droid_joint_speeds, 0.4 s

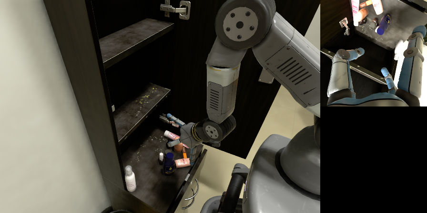R joints -1 49 139 18 -45 -81, 376 -40 295, 57 -20 -79, 40 92 5, 60, tips 0 -37 123, 94 0 110, 0 36 123, -94 0 110. Torso joints 168. Camera 187 410 854, 40 -66 -64, -85 -52 1

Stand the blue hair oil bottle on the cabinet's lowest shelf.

[-0.19, 1.04, -0.38, 0.17, -1.02, 0.14, 0.52, 0.000, 0.000, 0.000, 0.000, 0.000, 0.000, 0.000, 0.000, 0.000, 0.000, 0.000, 0.000, 0.000]
